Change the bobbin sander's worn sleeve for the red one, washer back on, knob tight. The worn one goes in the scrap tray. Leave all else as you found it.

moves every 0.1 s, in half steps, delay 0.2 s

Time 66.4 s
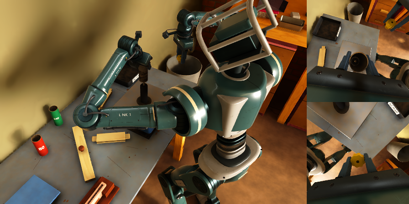C545 R536677498500600500465500594036e600642533 L492669477527582551588500452041e445657391

L464526591501484502500e505510562
L466544585501484502500e506516550
L467556583500484500500e508520545
L467562580500482500500e509528542
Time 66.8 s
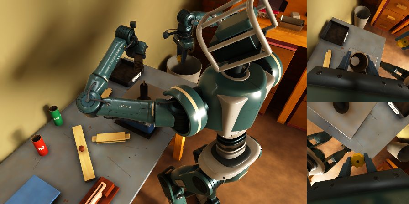C545 R536677498500600500465500594036e600642533 L485669496521582553593500463041e446656405

L468564577501484502500e512528543
L468566577501484502500e514526542
L468566577500484500500e517522549
L468564577502484499500e520520550
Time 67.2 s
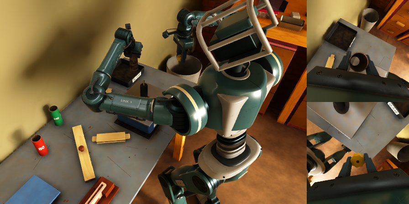C545 R536676498500600500465500594036e600641533 L479680512515582555596500473041e448661416

L468562577503484501500
L468564576501484502500
L468566576500484500500
L468566576500484500500
